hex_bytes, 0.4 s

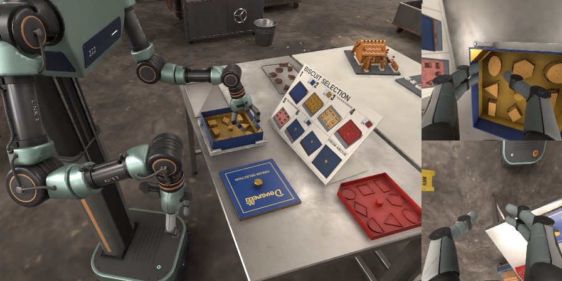R -107 637 428, 0 100 0, 18 0 98, 50, tips 0 -34 145, 12 33 146, -12 33 146. L 130 745 966, 30 95 -6, -93 28 -24, 41, tips 0 29 145, 12 -28 147, -12 -30 146. Base. Camera 822, -2 65 76, 100 4 0

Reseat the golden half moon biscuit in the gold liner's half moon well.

8008008008008008009BA80080080080080080080080080074798E6416E27C0D0B8B280087280180078980180079E800800800800
